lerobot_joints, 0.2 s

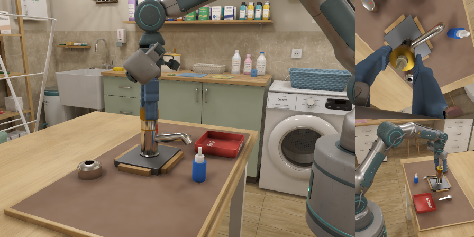R joints -38 36 79 0 64 -14, 531 388 157, 0 1 -100, -78 62 0, 52. Torso joints 159. Camera 49 972 354, 54 -80 -26, -83 -56 1
{"j1.pos": -37.7, "j2.pos": 36.0, "j3.pos": 78.9, "j4.pos": 0.2, "j5.pos": 64.4, "j6.pos": -14.0, "grip.pos": 58, "t1.pos": 158.7}

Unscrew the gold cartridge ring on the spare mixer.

{"j1.pos": -37.1, "j2.pos": 34.5, "j3.pos": 81.4, "j4.pos": 0.4, "j5.pos": 63.6, "j6.pos": -40.7, "grip.pos": 47, "t1.pos": 158.8}
